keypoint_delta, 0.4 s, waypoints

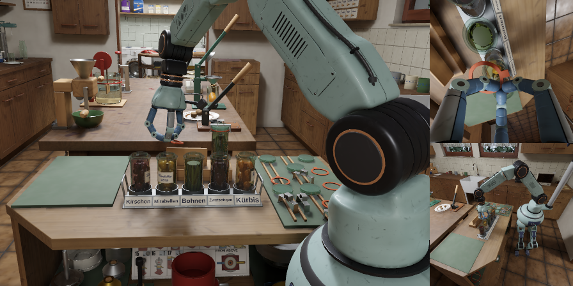R -127 296 930, -11 99 -12, -66 -16 -73, 4, tips 0 -11 133, 8 6 132, -7 5 132. Base. Camera 465, 1 30 95, 100 -3 0

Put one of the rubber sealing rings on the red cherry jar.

R403501505488499488494498495t500505497i497493496m502496497
